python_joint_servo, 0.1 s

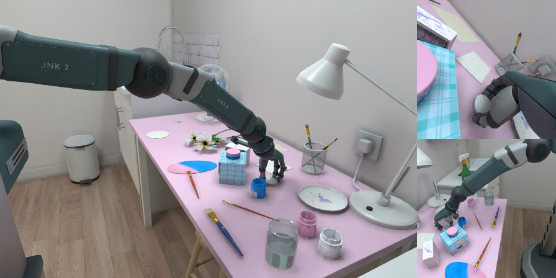R joints 75 90 35 17 0, 266 -736 15, 0 -1 -100, 25 -97 1, 41, tips 16 18 124, 21 74 125, 4 74 125. Torso joints 695. Camera -411 -247 470, 87 -34 -36, -36 -93 1
arm.servo_j([1.318, 1.578, 0.616, 0.292, -0.003])
arm.gripper.move(0.041)
arm.move_thumb(0.016, 0.018, 0.124)
arm.move_index(0.021, 0.074, 0.125)
arm.move_middle(0.004, 0.074, 0.125)
torso.move(0.695)

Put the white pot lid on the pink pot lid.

arm.servo_j([1.318, 1.551, 0.648, 0.286, -0.003])
arm.gripper.move(0.026)
arm.move_thumb(0.016, 0.030, 0.122)
arm.move_index(0.021, 0.066, 0.124)
arm.move_middle(0.004, 0.068, 0.124)
